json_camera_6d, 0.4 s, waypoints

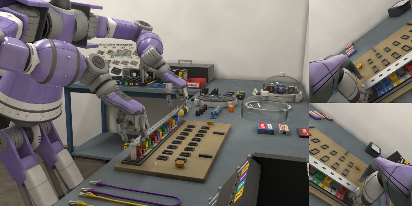R -58 97 964, 6 98 19, 94 1 -34, 21, tips 15 22 124, 15 72 125, 6 44 74, -10 40 66. L 93 9 1377, 6 98 19, -94 -1 34, 21, tips 16 -22 124, 15 -72 125, 6 -43 74, -10 -40 66. Base. Camera 384, 0 -98 -21
{"right": {"position": [-0.058, 0.097, 0.964], "rotation": [0.338, -0.200, 0.920, 0.939, 0.010, -0.343], "gripper": 0.021, "thumb": [0.015, 0.022, 0.124], "index": [0.015, 0.072, 0.125], "middle": [0.006, 0.044, 0.074], "ring": [-0.010, 0.040, 0.066]}, "left": {"position": [0.093, 0.009, 1.377], "rotation": [-0.338, 0.198, -0.920, -0.940, -0.014, 0.342], "gripper": 0.021, "thumb": [0.016, -0.022, 0.124], "index": [0.015, -0.072, 0.125], "middle": [0.006, -0.043, 0.074], "ring": [-0.010, -0.040, 0.066]}, "base": [0.000, 0.000, 0.000]}

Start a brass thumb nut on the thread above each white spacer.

{"right": {"position": [-0.044, 0.076, 0.955], "rotation": [0.338, -0.201, 0.920, 0.939, 0.011, -0.343], "gripper": 0.021, "thumb": [0.015, 0.022, 0.124], "index": [0.015, 0.072, 0.125], "middle": [0.006, 0.044, 0.074], "ring": [-0.010, 0.040, 0.066]}, "left": {"position": [0.107, -0.012, 1.369], "rotation": [-0.337, 0.199, -0.920, -0.940, -0.013, 0.341], "gripper": 0.021, "thumb": [0.015, -0.022, 0.124], "index": [0.015, -0.072, 0.125], "middle": [0.006, -0.044, 0.074], "ring": [-0.010, -0.040, 0.066]}, "base": [-0.001, 0.000, 0.000]}
